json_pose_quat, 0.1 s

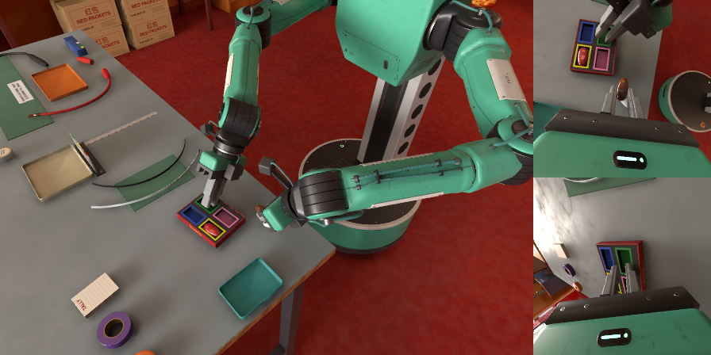R 810 157 34, 54 15 -83, -80 -20 -56, 14. L 731 277 61, 11 -60 -79, -98 -19 1, 20. Camera 987 644 652, -39 -56 -73, -82 58 -1
{"right": {"position": [0.810, 0.157, 0.034], "rotation": [0.234, -0.756, 0.585, -0.177], "gripper": 0.014}, "left": {"position": [0.731, 0.277, 0.061], "rotation": [0.210, 0.730, -0.601, 0.248], "gripper": 0.020}}

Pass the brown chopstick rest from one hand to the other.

{"right": {"position": [0.797, 0.149, 0.033], "rotation": [0.232, -0.756, 0.586, -0.175]}, "left": {"gripper": 0.000}}
